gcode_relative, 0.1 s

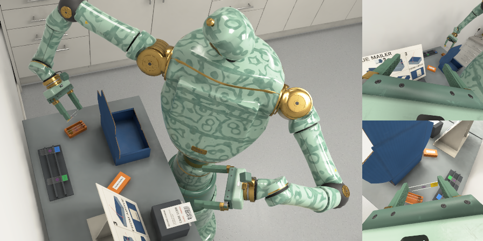R 139 -509 165, 29 72 -63, 94 -9 33, 74. L 395 43 416, 9 -93 -35, -99 -7 -7, 110. Base. Camera 968 2 1435, -60 -7 -80, -30 94 15

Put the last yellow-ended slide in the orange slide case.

T1 G91 G1 X-5.4 Y-4.6 Z-16.0 A2.9 B2.9 C-4.2 S70.4
